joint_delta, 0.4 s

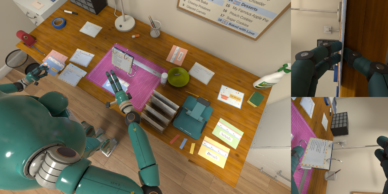R joints 22 81 -33 131 -26 10 102, 391 -128 284, 45 88 -16, 17 9 98, 119, tips 0 -69 146, 12 68 147, -12 68 147. L joints -21 56 -22 70 31 62 21, 274 513 7, 96 -26 0, 0 -1 -100, 0, tips 0 11 145, 12 -3 146, -12 -3 147. Torso joints 484. Base. Camera 218 -458 948, 28 20 -94, 55 -83 -1

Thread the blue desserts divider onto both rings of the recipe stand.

R498497502499501502497501i500500500m500500500 L484510509523506493497500t500485493i500509495m500513494 B500500500
